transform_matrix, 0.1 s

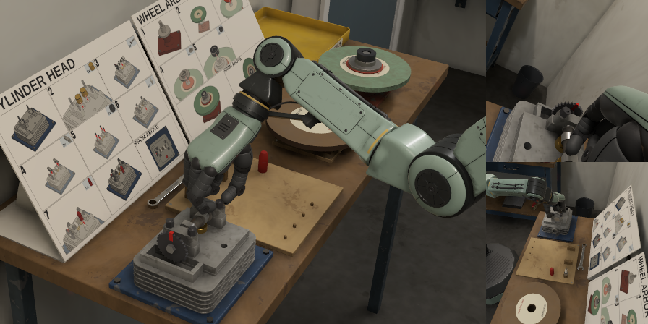R 624 158 114, 0 7 -100, 3 100 7, 9, tips 18 35 130, 24 74 131, 8 52 90, -13 48 80. Camera -165 904 918, 59 -60 -55, -69 -72 5
matrix: -0.999 0.034 0.004 0.624 0.035 0.997 0.069 0.158 -0.002 0.069 -0.998 0.114; gripper: 0.009; thumb: 0.018 0.035 0.130; index: 0.024 0.074 0.131; middle: 0.008 0.052 0.090; ring: -0.013 0.048 0.080

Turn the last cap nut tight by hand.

matrix: -0.999 0.034 0.000 0.618 0.033 0.997 0.070 0.141 0.002 0.070 -0.998 0.110; gripper: 0.004; thumb: 0.025 0.040 0.128; index: 0.024 0.074 0.130
